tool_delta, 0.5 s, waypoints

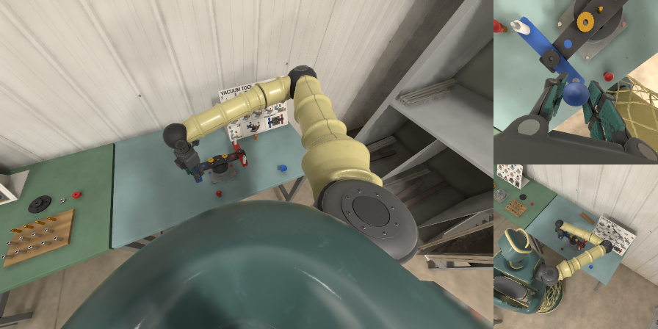R -234 639 382, 0 100 0, 80 0 -60, 38. Base. Head -33 57. Camera 803, 0 84 55, 100 0 0

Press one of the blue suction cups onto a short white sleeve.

R501500509500500500491 B500500500 E500500
